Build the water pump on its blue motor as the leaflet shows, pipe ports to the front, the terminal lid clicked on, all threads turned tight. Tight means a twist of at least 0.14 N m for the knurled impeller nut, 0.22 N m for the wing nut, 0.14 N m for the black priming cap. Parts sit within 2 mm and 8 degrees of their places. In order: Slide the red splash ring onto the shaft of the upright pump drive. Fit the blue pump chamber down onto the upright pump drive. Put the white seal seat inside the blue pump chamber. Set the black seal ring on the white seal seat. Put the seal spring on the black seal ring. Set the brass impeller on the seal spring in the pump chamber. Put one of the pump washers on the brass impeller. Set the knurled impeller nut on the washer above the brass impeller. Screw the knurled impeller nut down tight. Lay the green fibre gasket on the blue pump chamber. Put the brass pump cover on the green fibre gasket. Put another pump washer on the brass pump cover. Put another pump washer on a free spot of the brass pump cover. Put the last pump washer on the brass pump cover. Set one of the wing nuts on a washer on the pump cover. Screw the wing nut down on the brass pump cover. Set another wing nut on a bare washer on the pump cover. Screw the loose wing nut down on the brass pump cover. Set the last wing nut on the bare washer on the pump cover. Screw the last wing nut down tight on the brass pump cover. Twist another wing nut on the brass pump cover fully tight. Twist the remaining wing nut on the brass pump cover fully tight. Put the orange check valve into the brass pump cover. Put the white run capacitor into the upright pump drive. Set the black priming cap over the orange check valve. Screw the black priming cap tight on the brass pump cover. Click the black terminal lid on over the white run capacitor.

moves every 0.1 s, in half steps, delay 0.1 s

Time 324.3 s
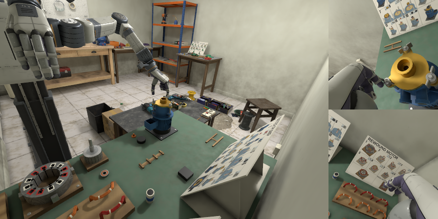C528 R429524351501600500559499419096t515488623i521606624m504606625r487607622l472604602e345445336 L500581454500600501403500526046t515497625i514416626m506456574r490460566l479461560e430497519

L509500482i502489499
L507500480i503487499
L507500476i504485499
L505500474i504484499
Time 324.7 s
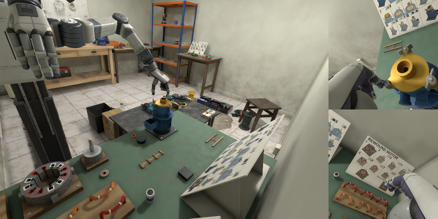C528 R429524351501600500559499419096t515488623i521606624m504606625r487607622l472604602e345445336 L500581453500600501403500525046t515497625i513416626m506456574r490460566l479461560e432497519

L503500472i505483498
L501500472i506482498
L501500470
L499500468i508482498
